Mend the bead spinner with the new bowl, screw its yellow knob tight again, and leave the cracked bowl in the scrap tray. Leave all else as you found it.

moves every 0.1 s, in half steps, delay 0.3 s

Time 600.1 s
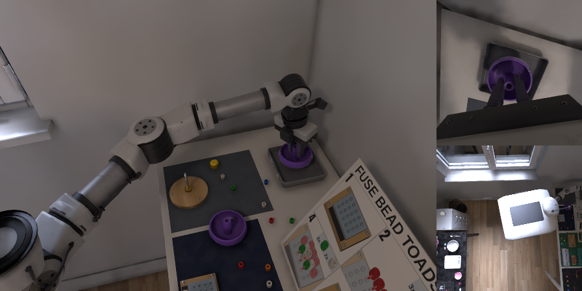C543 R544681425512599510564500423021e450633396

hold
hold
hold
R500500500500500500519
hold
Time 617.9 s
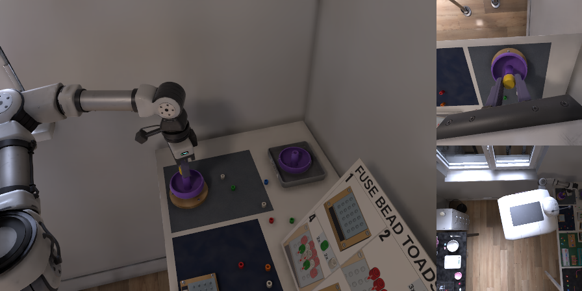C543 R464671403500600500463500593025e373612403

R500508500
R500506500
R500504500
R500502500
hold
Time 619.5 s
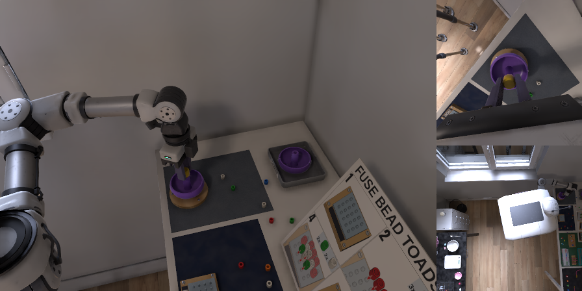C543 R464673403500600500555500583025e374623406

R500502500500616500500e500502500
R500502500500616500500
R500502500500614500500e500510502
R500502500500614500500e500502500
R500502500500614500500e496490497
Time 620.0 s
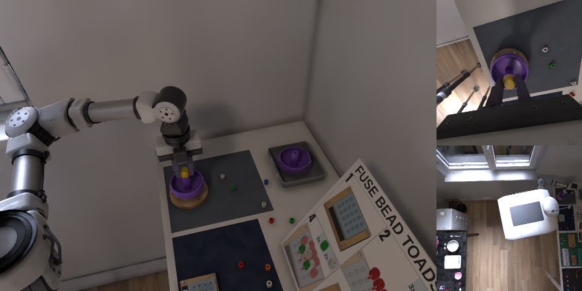C543 R464673403500600500600500499025e374627407

R500502500500614500500
R500502500500606500500
R500502500500592500500
R500502500500558500500
hold
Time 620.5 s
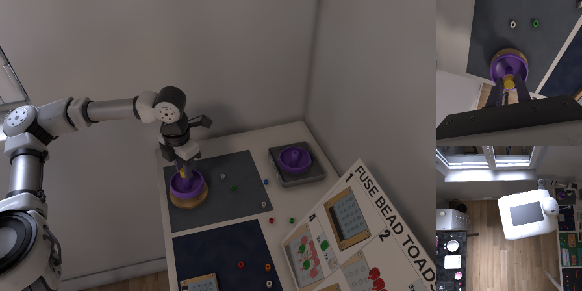C543 R464673403500600500554500416025e374629408

R500502500500504500500
hold
hold
R500502500500498500510
R500502500500492500507
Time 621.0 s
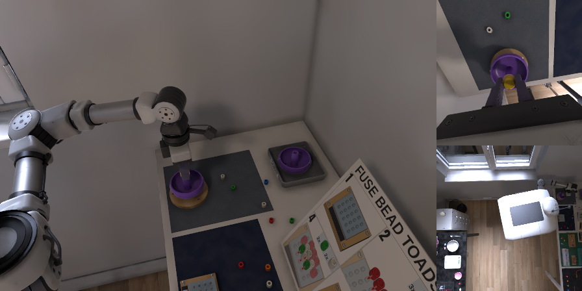C543 R464673403501600500522500402025e375631408

R500502500500462500500
R500502500500426500500
R500500500500398500500
R500498500500386500500e498462491
R500498500500384500500
R500500500500382500500
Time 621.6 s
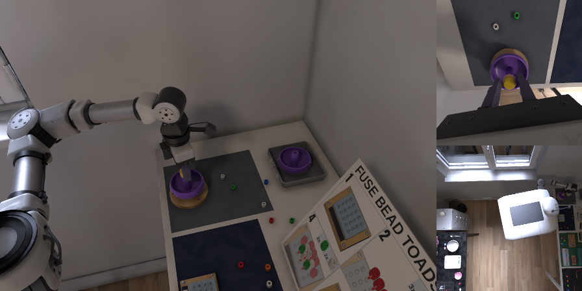C543 R464673403500600500553500415032e374628408

R500500500498382500500
R500500500500382500500
R500498500500382500500
R500500500500382500500
R500500500500382498500e498480491
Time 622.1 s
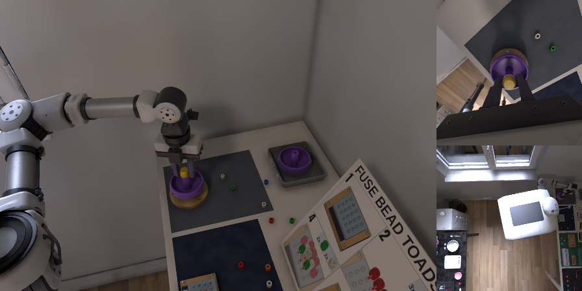C543 R464673404500600500600500501032e374619405

R500500500500384500500e498494498
R500500500500384500500e498494498
R500500500500382500500e498504502
R500500500500382500500
R500500500500382500500e500506502
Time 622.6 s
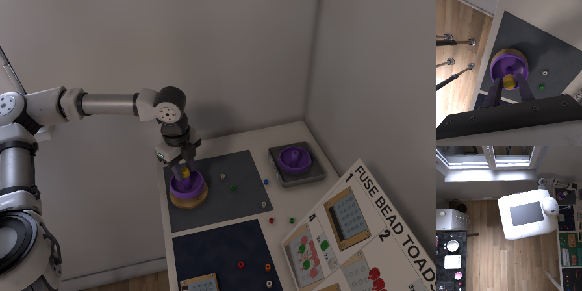C543 R464673403500600500552500586032e373614404

R500498500502382500500e500500500
R500500498500382500500e500506502
R500500500500382500500e500500500
R500500500500382500500e500498500
R500500500500382500500e500504502
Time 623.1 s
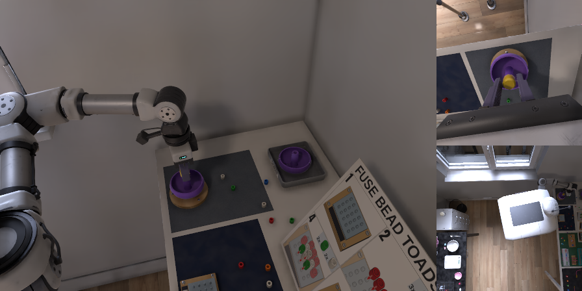C543 R464673403500600500453500589032e373614404

R500500500500382500500e500496498
R500500500500382500500e500508502
R500500500500382500500e500496498
R500500500500384500500e500494498
R500500502500384500500e500500500
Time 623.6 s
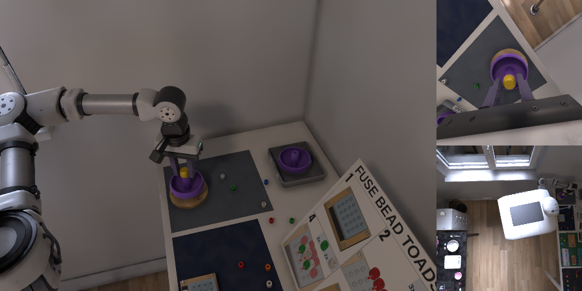C543 R464673403500600500400500506032e373615404

R500500500500390500500
R500500500500404500487e501484494
R500500500500442502500
R500500500500484500500
R500500500500534500500
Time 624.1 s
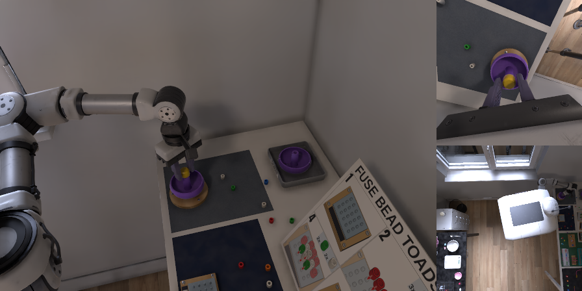C543 R464673404501600500440500420032e373613403

R500500500500574500500
R500500500500602500500
R500500500500614500492
R500500500500618500500
R500500500500618500500e504542513
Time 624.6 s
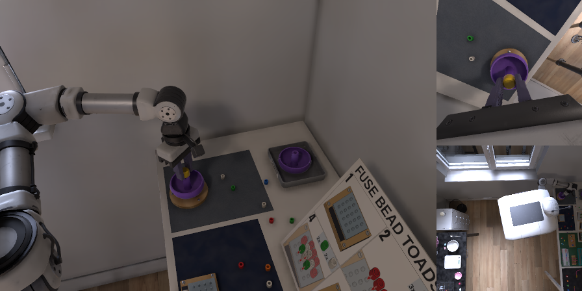C543 R464673403500600500428500431025e373616404

R500500500500620500500
R500500500500620500500
R498500500500620500500
R498500500500618500500
R498500500500618500500e500502500
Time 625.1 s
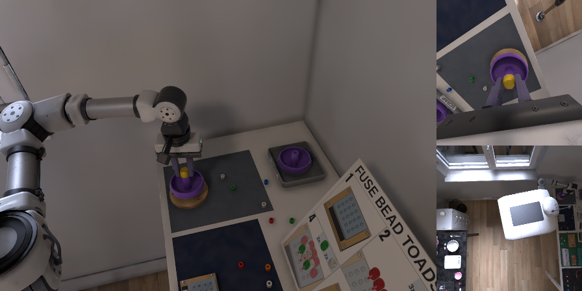C543 R464673403500600500403500526025e374625407

R500500500498620500500
R498500500500620500500e500502500
R500500500500620500500e498490498
R498500500500618500500
R498500500500618500500e500504500
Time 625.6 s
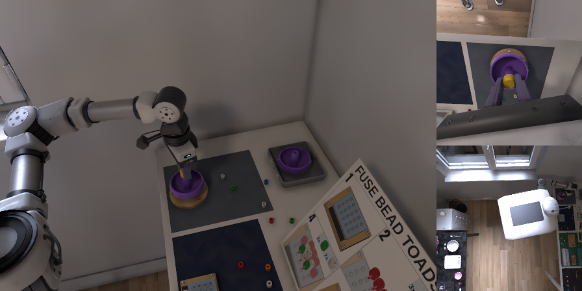C543 R464673403500600500473500596025e374629408

R498500500500620502500e500492498
R498500500500620502500
R498500500500620500500
R498500500500620502500e500498500
R498500500500618502500e500488498
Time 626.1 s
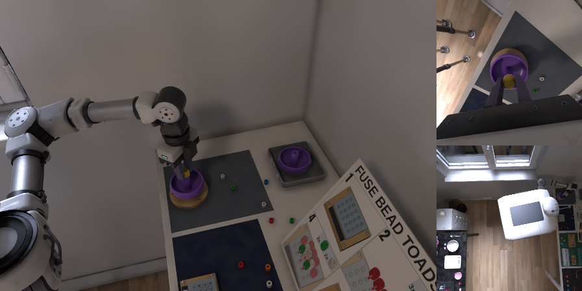C543 R464673403500600500569499572025e374627407

R498500500500618500500
R500500500500620500500e500492498
R500500500500620502500
R498500500500620500500
R498500500500618500500e503524505
